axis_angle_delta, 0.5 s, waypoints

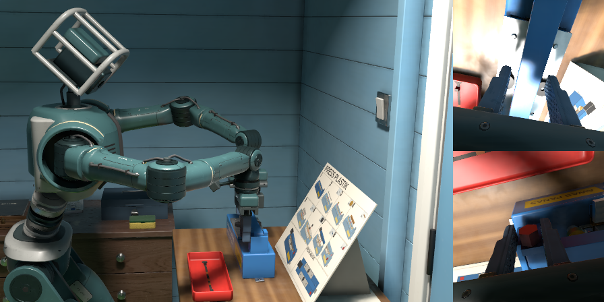R 488 -234 916, -1 0 -100, 0 100 0, 29. L 526 -39 923, 0 -2 -100, 100 -1 0, 42. Base. Camera 230 -1763 1477, 13 97 -21, 99 -13 2

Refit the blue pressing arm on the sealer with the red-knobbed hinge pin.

right position: -2.1 -0.7 5.0; gripper: 6.0
left position: -4.4 4.6 5.0; rotation: 0.99 -0.14 -0.05 0.4; gripper: 5.9
base: 0.0 0.0 0.0
